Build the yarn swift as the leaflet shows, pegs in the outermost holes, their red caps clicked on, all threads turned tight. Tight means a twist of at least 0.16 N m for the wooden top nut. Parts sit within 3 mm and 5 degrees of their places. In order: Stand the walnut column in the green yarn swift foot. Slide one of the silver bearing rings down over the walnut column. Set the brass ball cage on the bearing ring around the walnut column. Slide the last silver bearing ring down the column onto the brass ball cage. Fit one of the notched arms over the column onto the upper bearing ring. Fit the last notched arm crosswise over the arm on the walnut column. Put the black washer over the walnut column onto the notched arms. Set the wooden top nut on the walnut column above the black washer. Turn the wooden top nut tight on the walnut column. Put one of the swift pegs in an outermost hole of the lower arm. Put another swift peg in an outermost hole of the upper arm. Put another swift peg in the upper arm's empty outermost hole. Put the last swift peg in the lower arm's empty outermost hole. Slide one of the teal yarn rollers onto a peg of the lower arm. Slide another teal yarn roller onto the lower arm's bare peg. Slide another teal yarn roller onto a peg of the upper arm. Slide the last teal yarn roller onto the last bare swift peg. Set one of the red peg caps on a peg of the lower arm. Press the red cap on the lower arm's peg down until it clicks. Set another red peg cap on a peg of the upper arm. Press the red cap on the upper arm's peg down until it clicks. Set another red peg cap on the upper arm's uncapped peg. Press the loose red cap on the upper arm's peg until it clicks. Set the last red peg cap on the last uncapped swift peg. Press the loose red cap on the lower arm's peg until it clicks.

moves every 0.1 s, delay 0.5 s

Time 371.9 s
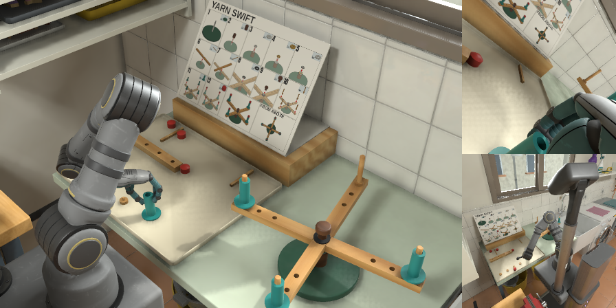C537 R452732511525597507594474523017t513523604i517554605m503552605e457636466

R558463526e502490470
R562464524
R565466521500499500500
R567467518
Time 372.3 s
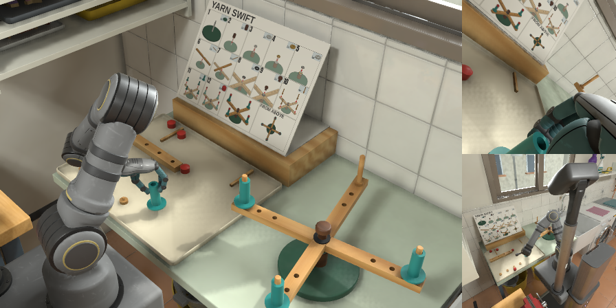C537 R458724516525597507594474523017t513523604i517554605m503552605e458632458

R568468515500499500500e511503484
R570469511e514505485
R570470508
R571471504500499500500
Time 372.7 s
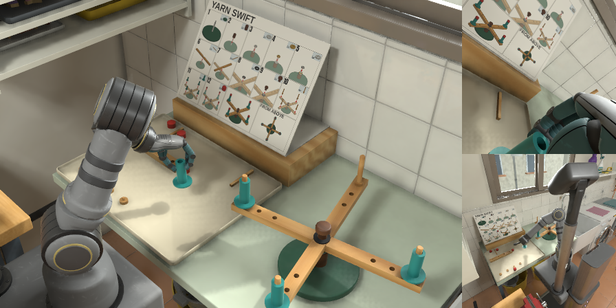C537 R476713524524597507594475524017t513523604i517554605m503552605e458630450

R571472501
R571473497
R572474494501499500500e521513490
R571474491e522515491
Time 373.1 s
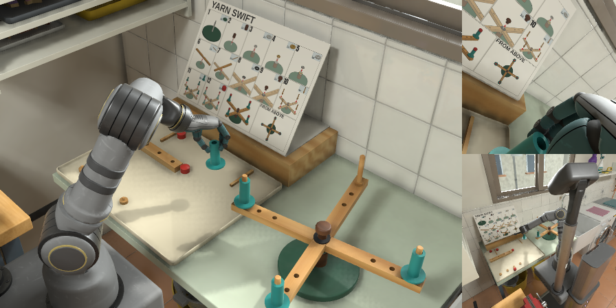C537 R497704528523597506594476525017t513523604i517554605m503552605e462631445

R571475488501499501500e523517491
R571476484e522518493
R570477481500499500500e522519495
R570478478500499500500e522521497
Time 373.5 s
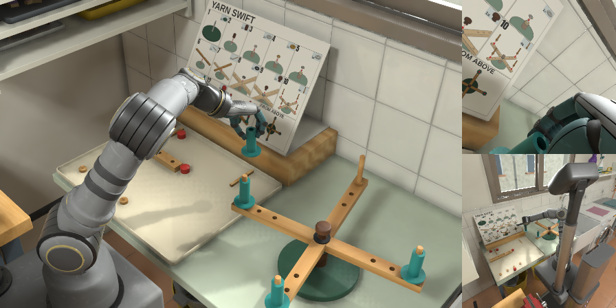C537 R518695528523597506594477525017t513523604i517554605m503552605e467634442

R569478475e522523499
R568480473500499500500
R567481470
R564484468500499500500
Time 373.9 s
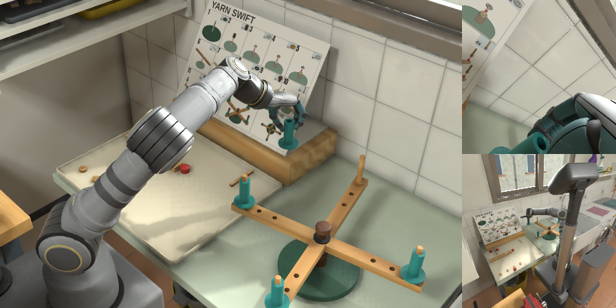C537 R540688525521597507594478526017t513523604i517554605m503552605e475639440

R560487468
R550492471
R538496477
R523499485
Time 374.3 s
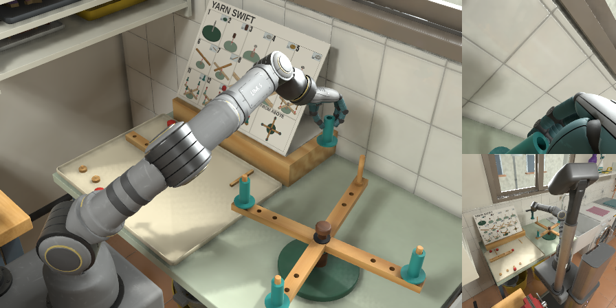C537 R561681517521598507594478527017t513523604i517554605m503552605e481647440

hold
hold
hold
hold
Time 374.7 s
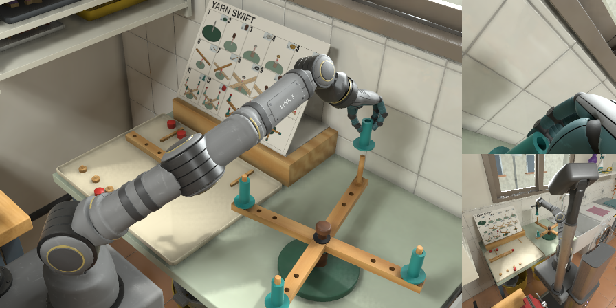C537 R577678508520598508594478528017t513523604i517554605m503552605e486654444

hold
hold
hold
R499500500
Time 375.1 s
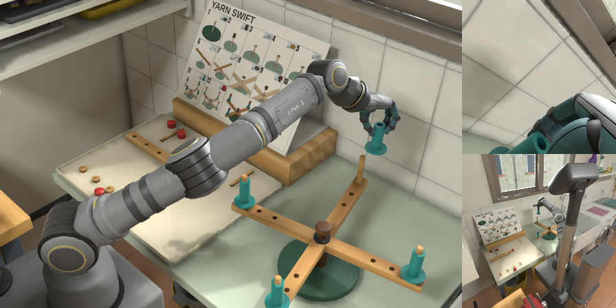C537 R580678506521598507593478528017t513523604i517554605m503552605e487656445

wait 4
R493504502502500500500
R486509504504500499500
R482512504505500499500e496488474
R483513503504500499500
R488511502
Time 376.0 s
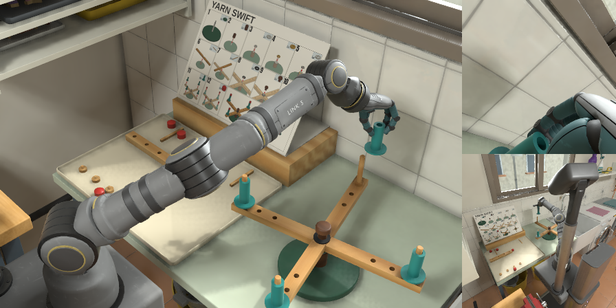C537 R580678506521598507593478528017t513523604i517554605m503552605e487656445

R493510502
R497509501
R500510501
R500511500
